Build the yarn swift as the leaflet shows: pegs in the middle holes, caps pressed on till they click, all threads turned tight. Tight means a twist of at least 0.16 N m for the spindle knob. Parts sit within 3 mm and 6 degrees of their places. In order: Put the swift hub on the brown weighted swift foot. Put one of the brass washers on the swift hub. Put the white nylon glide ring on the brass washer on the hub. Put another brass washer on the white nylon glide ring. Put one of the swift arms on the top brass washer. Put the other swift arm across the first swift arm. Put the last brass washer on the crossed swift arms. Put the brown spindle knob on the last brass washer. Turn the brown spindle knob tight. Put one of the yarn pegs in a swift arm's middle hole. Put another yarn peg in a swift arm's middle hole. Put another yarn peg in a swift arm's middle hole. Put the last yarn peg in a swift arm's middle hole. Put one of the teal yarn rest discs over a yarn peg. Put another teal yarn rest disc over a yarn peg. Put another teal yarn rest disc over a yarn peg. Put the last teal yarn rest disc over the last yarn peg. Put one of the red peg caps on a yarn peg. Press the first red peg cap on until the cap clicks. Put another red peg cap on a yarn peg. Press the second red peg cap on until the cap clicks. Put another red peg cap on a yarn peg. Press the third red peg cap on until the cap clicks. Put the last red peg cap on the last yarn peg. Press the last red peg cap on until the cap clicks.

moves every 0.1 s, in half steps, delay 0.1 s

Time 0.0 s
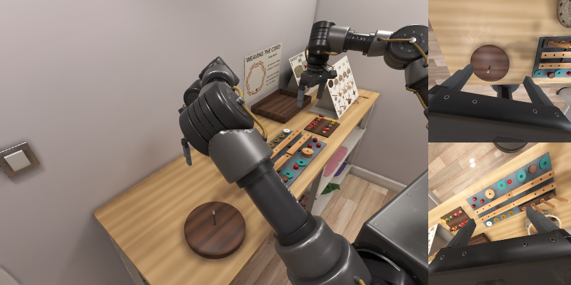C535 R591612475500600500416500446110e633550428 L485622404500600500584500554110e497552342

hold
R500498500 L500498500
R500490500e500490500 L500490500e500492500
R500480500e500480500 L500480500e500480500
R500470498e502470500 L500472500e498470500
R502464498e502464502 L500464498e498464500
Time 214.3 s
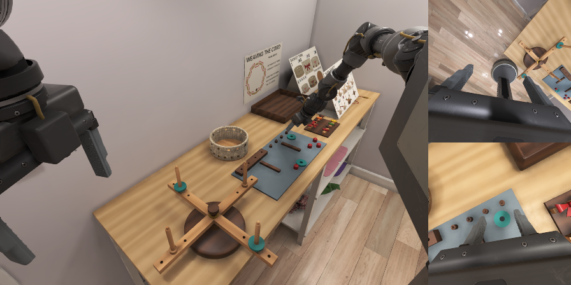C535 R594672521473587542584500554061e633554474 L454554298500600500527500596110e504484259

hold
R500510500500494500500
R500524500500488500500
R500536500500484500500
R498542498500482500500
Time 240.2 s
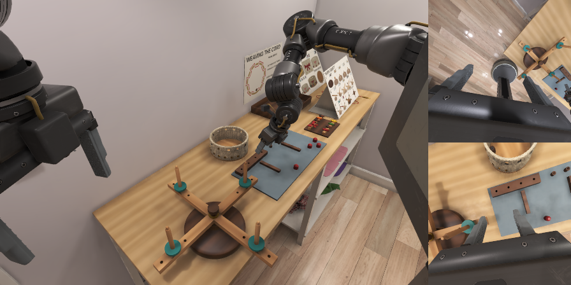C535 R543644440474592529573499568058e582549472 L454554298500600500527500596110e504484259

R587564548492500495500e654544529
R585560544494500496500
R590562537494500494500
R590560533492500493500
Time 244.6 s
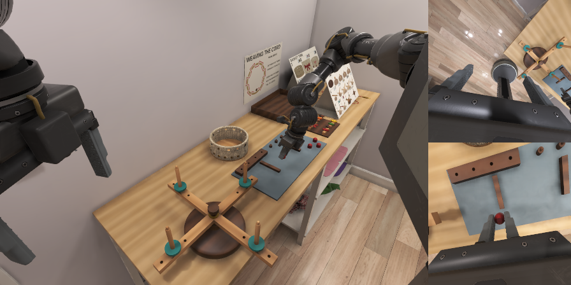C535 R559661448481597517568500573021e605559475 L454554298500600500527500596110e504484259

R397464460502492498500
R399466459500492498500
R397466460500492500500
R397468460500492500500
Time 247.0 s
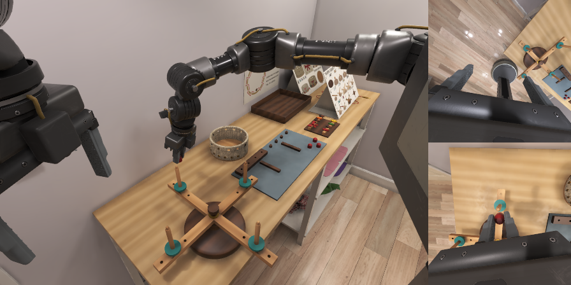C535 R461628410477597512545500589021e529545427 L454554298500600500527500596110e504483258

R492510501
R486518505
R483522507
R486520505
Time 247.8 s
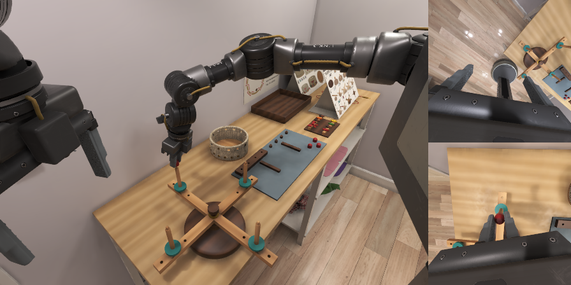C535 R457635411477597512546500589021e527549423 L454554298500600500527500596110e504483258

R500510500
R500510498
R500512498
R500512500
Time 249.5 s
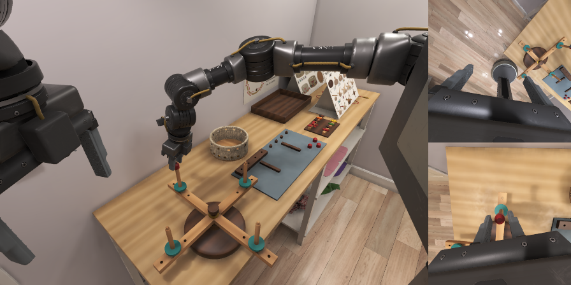C535 R456634412477597512545500589034e527549422 L454554298500600500527500596110e504483258

R496474504
hold
hold
hold
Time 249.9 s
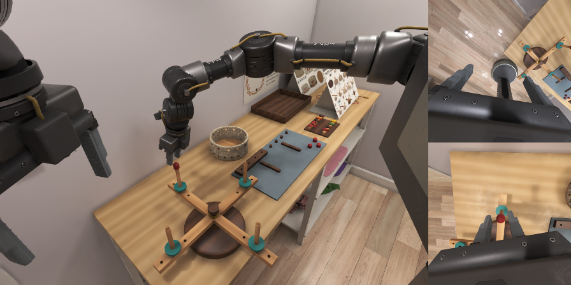C535 R456631412477597512545500589034e527547422 L454554298500600500527500596110e504483258

R500500500500500500466
hold
hold
hold
hold
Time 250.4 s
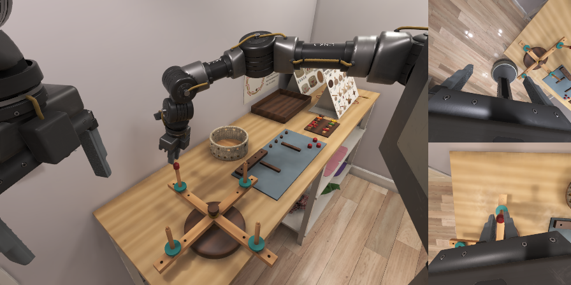C535 R456631412477597512545500589004e527547422 L454554298500600500527500596110e504483258

hold
R500502500
R500508500
R500516498
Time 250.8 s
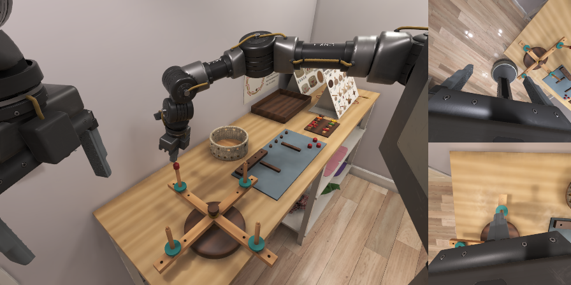C535 R456631412477597512546500589000e527547422 L454554298500600500527500596110e504483258

R500522500
R500524500
R502524500
R502522500
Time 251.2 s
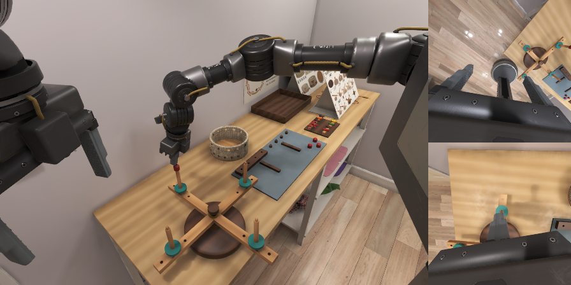C535 R456635412477597512546500589000e527550421 L454554298500600500527500596110e504483258

R502524500
R502526502
R500526502
R502528502
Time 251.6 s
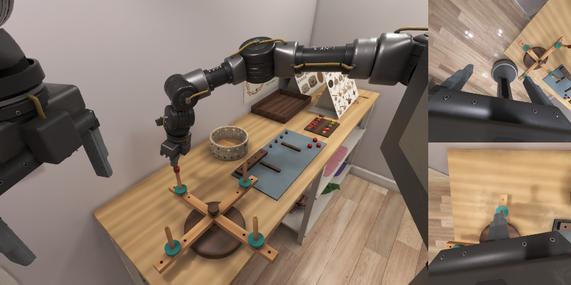C535 R456637412476596512546500589000e527551421 L455554297500600500527500596110e504483258

hold
R504524500
R504514500
R504502500
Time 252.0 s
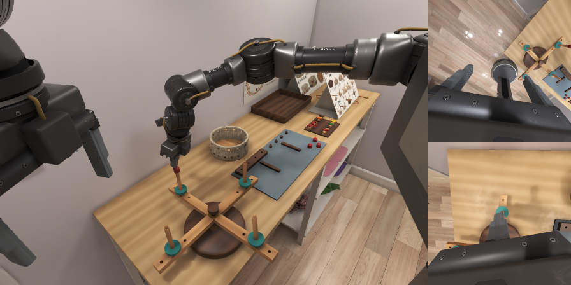C535 R456637412476596512546500589000e527551421 L455554297500600500527500596110e504484258

R502492502
R500482500
R500476500
R502474500
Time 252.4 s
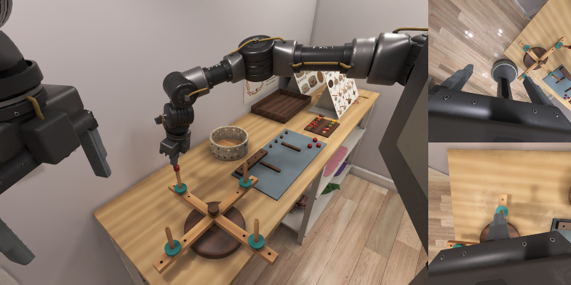C535 R455633412477597512545500589000e527549422 L454554298500600500527500596110e504484259

R502482500
hold
hold
hold
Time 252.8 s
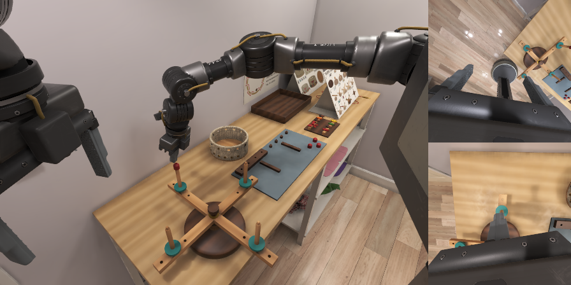C535 R456631412477597512546500589000e527547422 L454554298500600500527500596110e504483258

R500500500500500500536
hold
hold
hold
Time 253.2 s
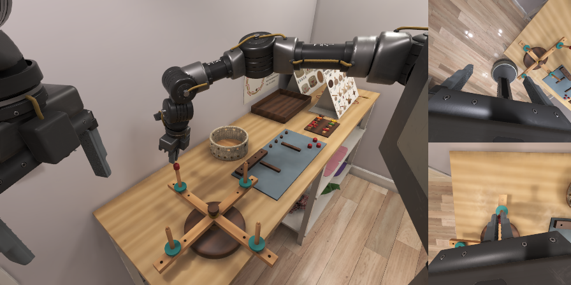C535 R456631412477597512546500589021e527547422 L454554298500600500527500596110e504483258

hold
hold
hold
R504510498
R508528495
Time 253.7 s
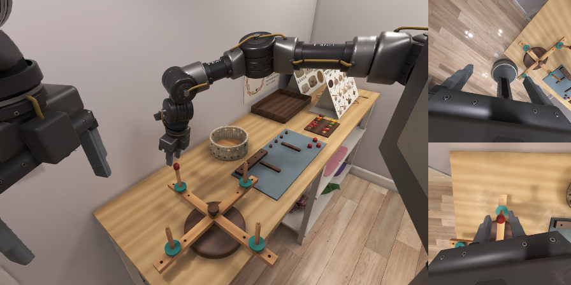C535 R456631412477597512546500589036e527548422 L454554298500600500527500596110e504483258

R508536495
R506532496
R502518498
R500508498
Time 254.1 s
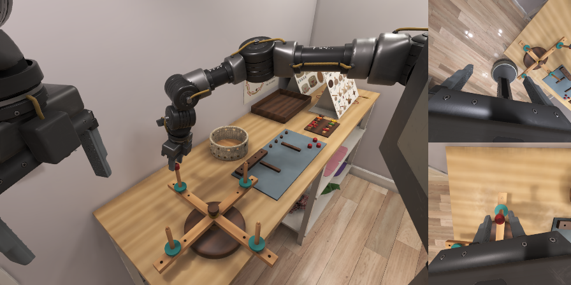C535 R457638411477597512546500589036e527551422 L454554298500600500527500596110e504483258

hold
hold
hold
R500500500500500500464
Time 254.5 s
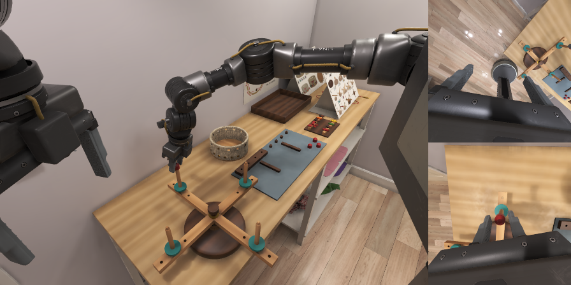C535 R457638411477597512545500589036e527552422 L454554298500600500527500596110e504483258

hold
hold
hold
hold
hold
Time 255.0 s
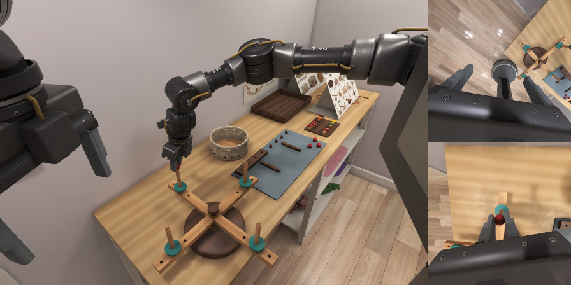C535 R457638411477597512546500589021e527552422 L454554298500600500527500596110e504483258

R502498500
R502496500
R500492500
R500490500
R500490500
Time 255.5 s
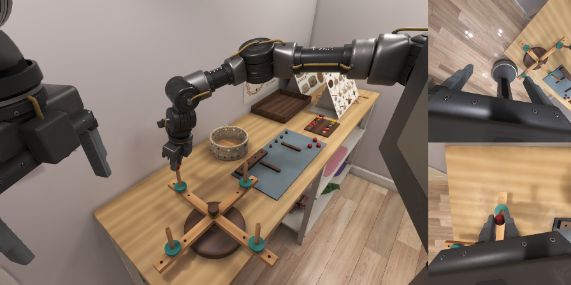C535 R457637411477597512545500589021e527551422 L454554298500600500527500596110e504483258

hold
hold
hold
R500506500
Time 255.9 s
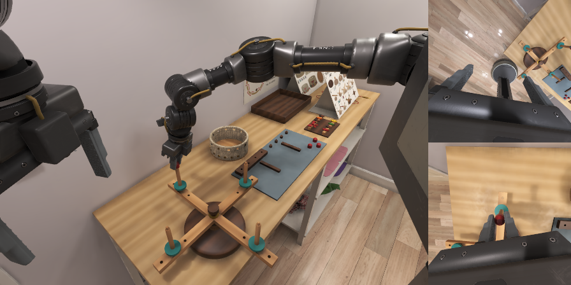C535 R457636411477597512546500589021e527551422 L454554298500600500527500596110e504483258

R500512500
hold
R500504498
hold
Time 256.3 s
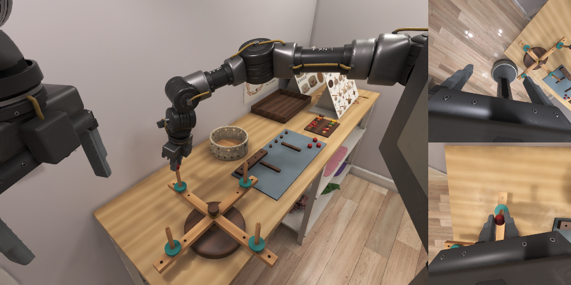C535 R457638411477597512546500589021e527552422 L454554298500600500527500596110e504483258

hold
hold
R502500500500500500514
hold
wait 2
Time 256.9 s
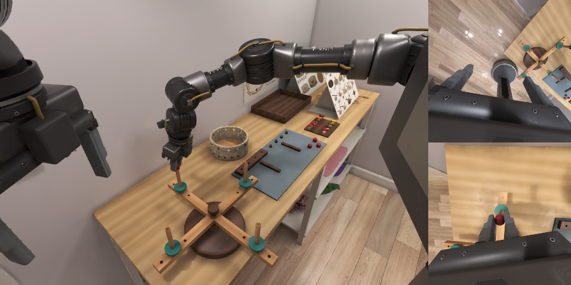C535 R457638411477597512545500589029e527552422 L454554298500600500527500596110e504483258

hold
hold
R500488500
R500466500
R514446499
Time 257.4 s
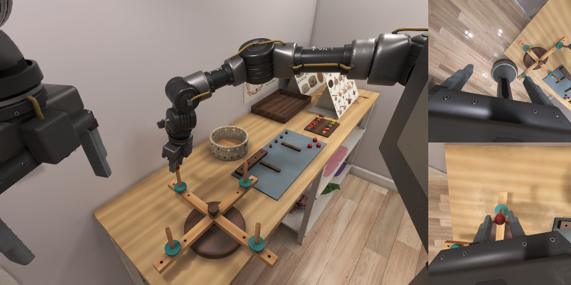C535 R457637411477597512545500589035e527550423 L454554298500600500527500596110e504483258

R544438495e521452544 Le502500500
R574450503500504498500
R595474519498506498500e549466576
R604502538496508496500e556482580
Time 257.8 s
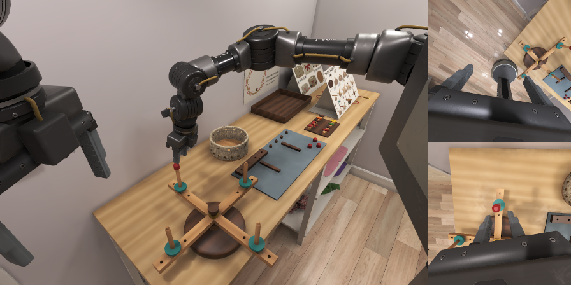C535 R467626411477597513547500588035e534542435 L454554298500600500527500596110e505484259

R605520552496510496500e564496581
R598530559496512494500e563508573 Le498500500
R596534561496512494500
R594528561496512496500
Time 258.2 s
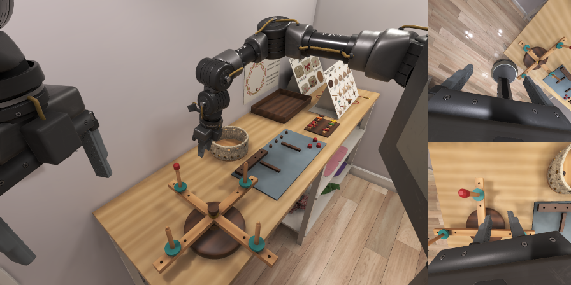C535 R488630422481597512553500585035e547542450 L454554298500600500527500596110e504483259

R598532559498512494500
R596528559498512496500
R596530559496512496500
R594530559496512496500
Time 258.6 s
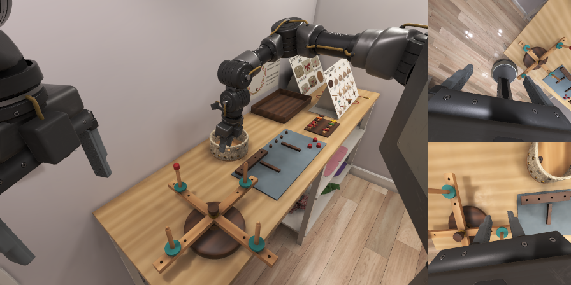C535 R507636434484598512560500580035e564546463 L454554298500600500527500596110e504484259

R594530561496512496500
R594530561496512496500
R596530559496512496500e592504535
R596530559498512496500e592506529
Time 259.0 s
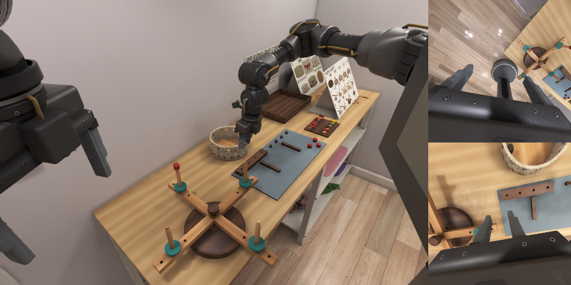C535 R526642447488599510567500574035e582549471 L454554298500600500527500596110e504484259

R594528559498512496500e598514525
R594530559496514496500
R594530559496512498500
R594528559496512498500
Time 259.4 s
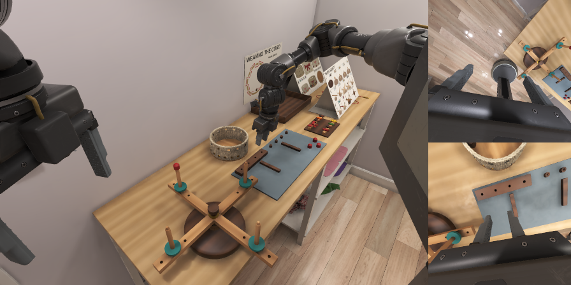C535 R546648459491599509573500568035e603551476 L454554298500600500527500596110e504484258

R596528561496512496500
R594528559496512496500
R592528559498512498500
R594528559498512498500
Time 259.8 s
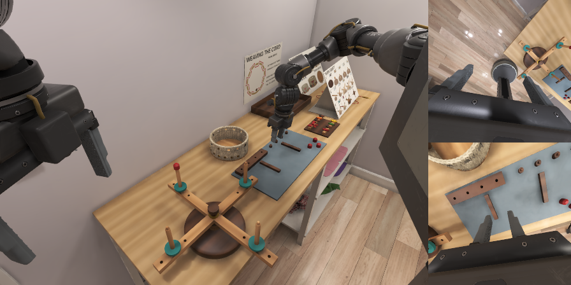C535 R565654471494600507579500562035e620551476 L454554298500600500527500596110e504484258

R594530559496512498500
R592528559496512498500
R592528559496512498500
R594528559496512498500
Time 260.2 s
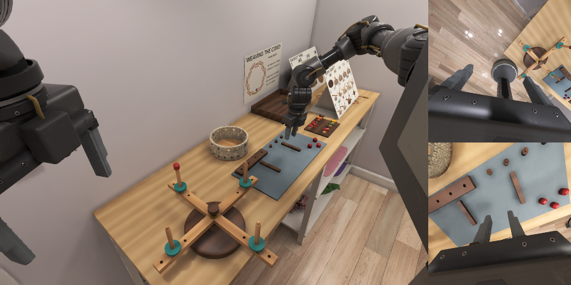C535 R584660484497600505584500555035e633549474 L454554298500600500527500596110e504483258

R594528559496512498500
R594528559498512498500
R594528559498512498500
R592528557496512498500
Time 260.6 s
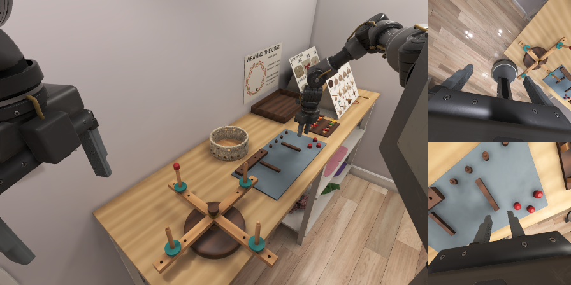C535 R603666496499600503588500547035e638549473 L454554298500600500527500596110e504483258

R588528556496512498500
R577524550498510498500
R558516536498508500500
R537508521
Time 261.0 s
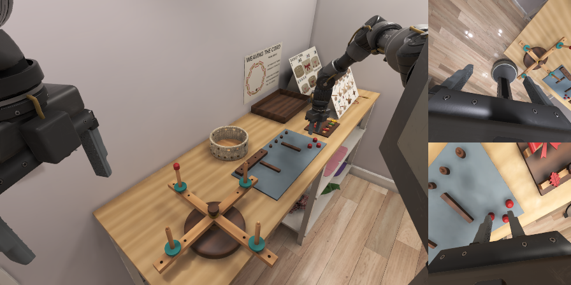C535 R620672507500600500592500540035e636551473 L454554298500600500527500596110e504483258

R515502509500502500500
hold
R498500500
hold
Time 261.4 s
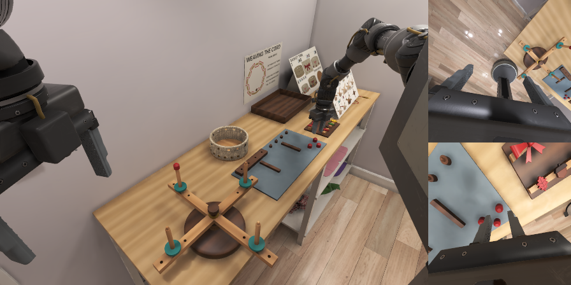C535 R623673509500600500592500539035e636551474 L454554298500600500527500596110e504483258

hold
hold
R500520500
R500542500
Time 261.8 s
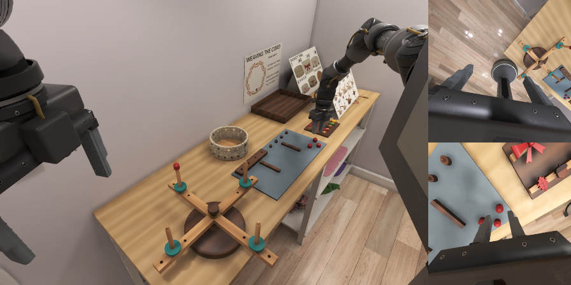C535 R623674509500600500592500539035e634552474 L454554298500600500527500596110e504483259

R500556500
R500556502
R500544500
R500528498
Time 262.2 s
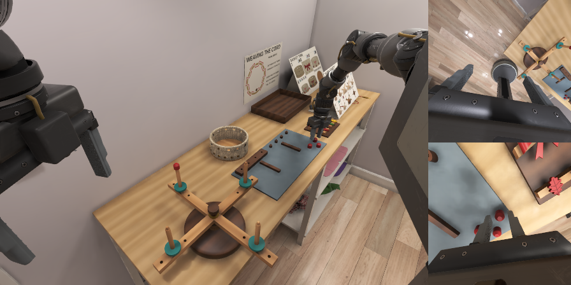C535 R623685509500600499592500539035e627561474 L454554298500600500527500596110e504484258

R502510500
hold
hold
R500500500
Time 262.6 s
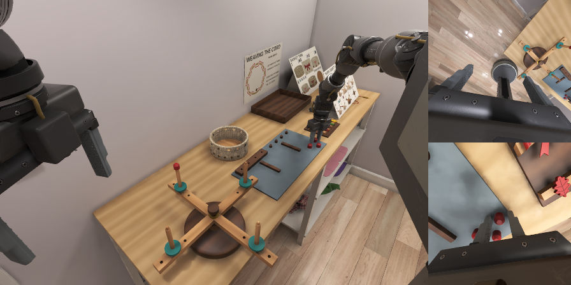C535 R623686509500600500592500539035e626562474 L454554298500600500527500596110e504483258

hold
R500500500500500500465
hold
hold
hold
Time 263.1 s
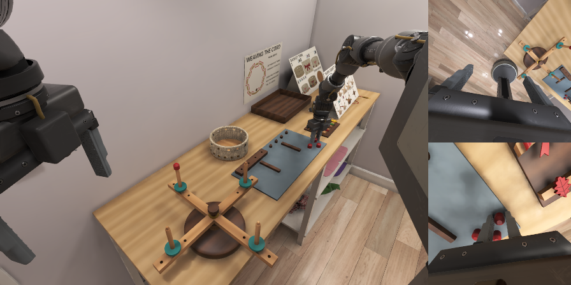C535 R623686509500600500592500539021e626563474 L454554298500600500527500596110e504483258

hold
hold
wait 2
R498478498
R493456491500498500500
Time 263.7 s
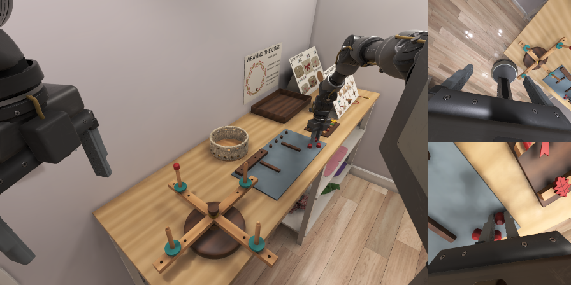C535 R623685509500600500592500539020e627561474 L454554298500600500527500596110e504484258

R474442470500492500500
R456440445500486500500
R439448425500482500500
R432462417498480500500
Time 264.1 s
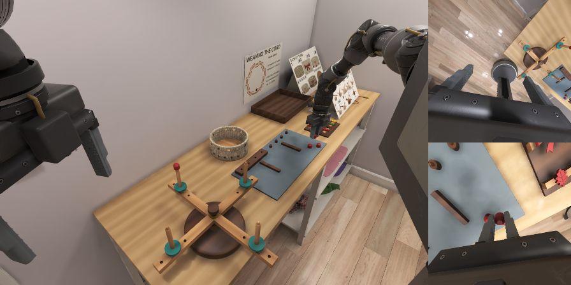C535 R615674500500600501589500546020e636550473 L455554298500600500527500596110e504483259

R426470412498478500500
R426472412498478500500
R430472411498478500500
R432472411498478500500
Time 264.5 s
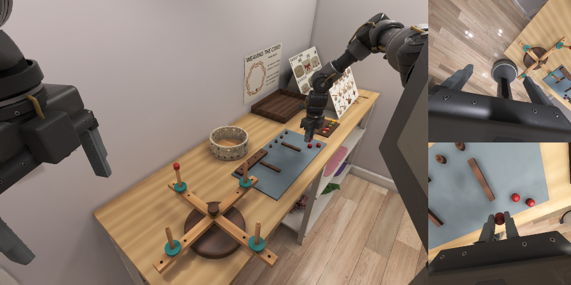C535 R600667482500600500580500560020e637548473 L454554298500600500527500596110e504483259

R432470409500478500500
R432470409500478500500
R432472409498478500500
R433472407498480500500
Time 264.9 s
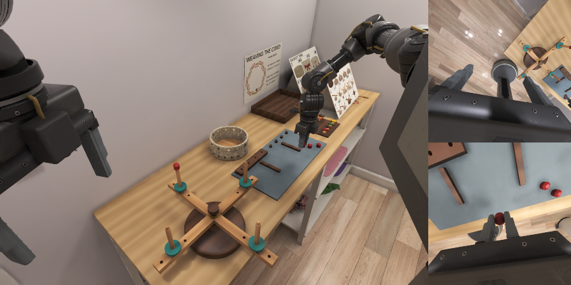C535 R587661463500600500570500572020e631550475 L454554298500600500527500596110e504483258

R435472407500480498500
R437472407500478498500
R437472407498478500500
R439472405498480500500
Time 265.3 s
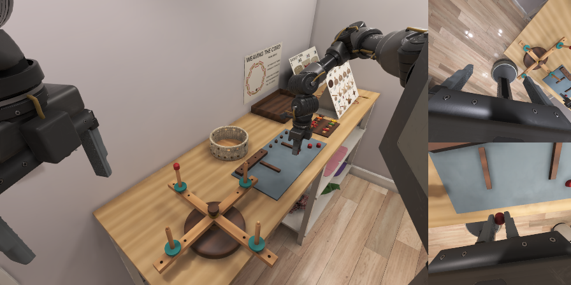C535 R574655444500600500558500581020e616555476 L454554298500600500527500596110e504483258

R439470405500480500500
R439470403500478500500e367516482
R439472403500478500500e352496473
R441472403500478498500e340476462
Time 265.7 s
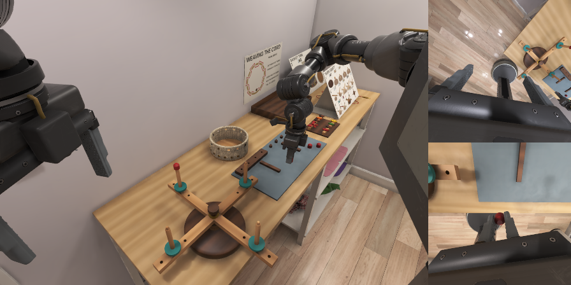C535 R561649424500600500545500589020e590558473 L454554298500600500527500596110e504484259

R443472404500480498500e338464444
R443472402500480498500e342454432
R443470402500480500500e354452417
R447470402500478500500e374464413
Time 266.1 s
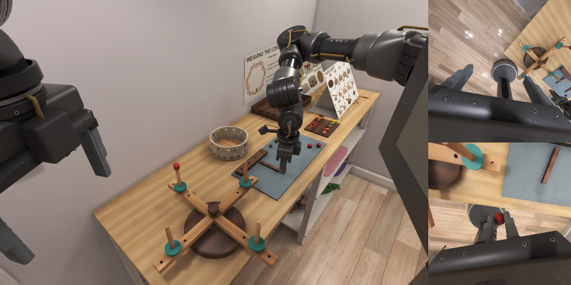C535 R550644404500600500532500595020e558550459 L454554298500600500527500596110e504484259

R447470400498478500500e392470410
R447472402498480500500e407470405
R445472400498480500500e411458393
R447472400500480500500e423458396
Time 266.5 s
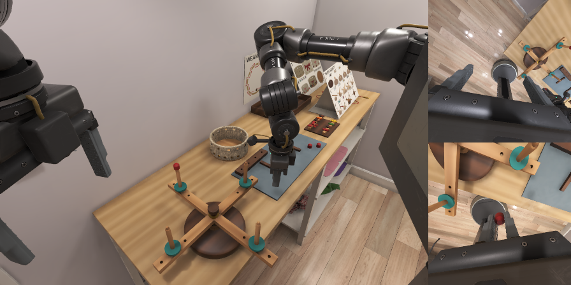C535 R539638384500600500518500598020e537543439 L454554298500600500527500596110e504484259

R447472398500480500500e435464397
R449472402500480500500e449472404
R451472402498480500500e458474409
R456474409498482502500
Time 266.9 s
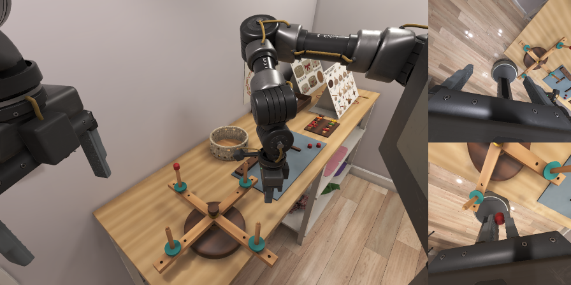C535 R528632364501600500503500600020e525536418 L454554298500600500527500596110e504484259

R465480427500486502500
R476486450500490500500
R488492475500494500500
R497498492
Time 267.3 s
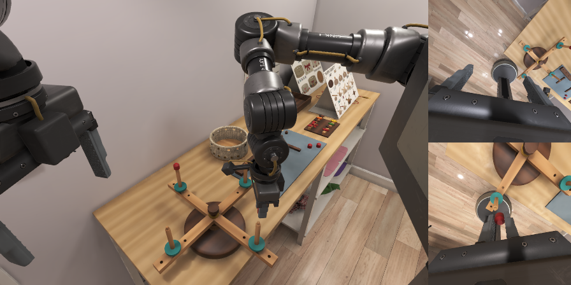C535 R523629352501600500495500600020e522534407 L454554298500600500527500596110e504484259

hold
hold
hold
hold
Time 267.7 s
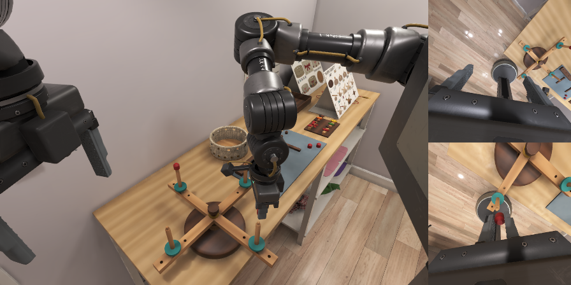C535 R523629352500600500495500600020e522534406 L454554298500600500527500596110e504484259

R496508498
R494518496
R494522494
R494520494
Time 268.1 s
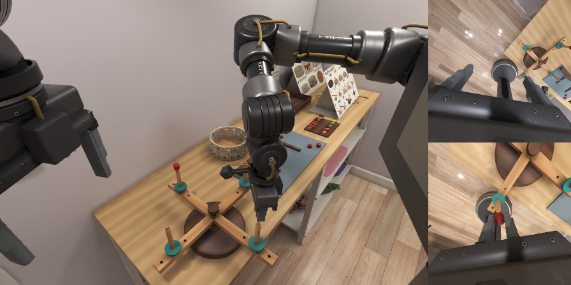C535 R522632351501600500495500600020e521536405 L454554298500600500527500596110e504484259

R496516496
R498514498
R500512500
R502512500
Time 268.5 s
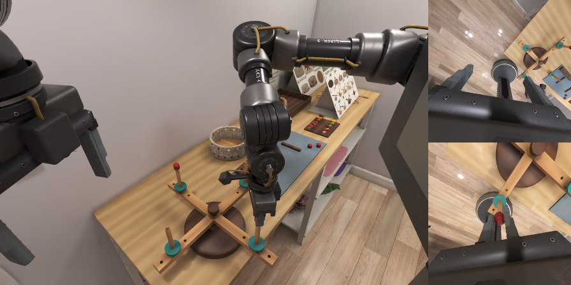C535 R521635351500600500495500600020e521539405 L454554298500600500527500596110e504484259

R502510500
R500510500
R500510500
R500512500
